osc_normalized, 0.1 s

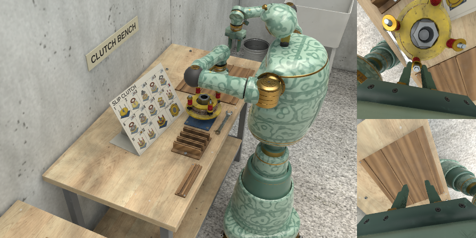R 369 -390 216, 0 0 -100, -98 20 0, 43. L 339 -40 162, 0 0 -100, 74 -67 0, 25. Base. Camera -143 1514 1273, 32 -70 -63, -91 -41 -1

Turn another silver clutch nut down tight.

[0.000, 0.000, 0.000, 0.000, 0.000, 0.000, 0.22, 0.000, 0.000, 0.000, 0.001, -0.001, 0.322, 0.55, 0.000, 0.000, 0.000]
